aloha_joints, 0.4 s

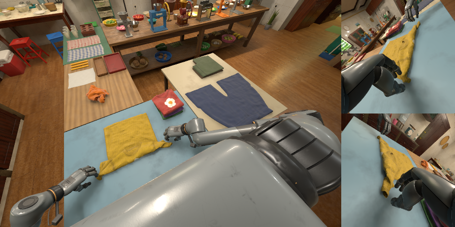R joints -4 69 -58 123 17 -18 18, 343 -160 61, 6 8 -100, 59 80 10, 29, tips 17 24 124, 26 70 125, 6 69 124, -15 70 121. L joints -25 67 -22 97 -58 31 86, 339 318 59, 5 -9 -99, -60 80 -10, 28, tips 17 -25 124, 26 -69 125, 6 -69 125, -15 -69 121. Torso joints 766. Base. Camera 112 -32 749, 49 -25 -83, -46 -89 0
[-0.443, 1.173, -0.386, 1.685, -1.018, 0.544, 1.498, 0.29, 0.017, -0.025, 0.124, 0.026, -0.069, 0.125, 0.006, -0.069, 0.125, -0.015, -0.069, 0.121, -0.062, 1.200, -1.006, 2.142, 0.293, -0.322, 0.319, 0.30, 0.017, 0.024, 0.124, 0.026, 0.070, 0.125, 0.006, 0.069, 0.124, -0.015, 0.070, 0.121, 0.766, 0.000, 0.000, 0.000]

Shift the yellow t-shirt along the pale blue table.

[-0.442, 1.243, -0.414, 1.783, -1.045, 0.401, 1.675, 0.33, 0.017, -0.023, 0.124, 0.025, -0.071, 0.125, 0.006, -0.071, 0.125, -0.014, -0.071, 0.121, -0.129, 1.112, -0.917, 2.189, 0.202, -0.457, 0.405, 0.34, 0.017, 0.022, 0.123, 0.025, 0.071, 0.125, 0.006, 0.072, 0.124, -0.015, 0.072, 0.121, 0.766, 0.000, 0.000, 0.000]
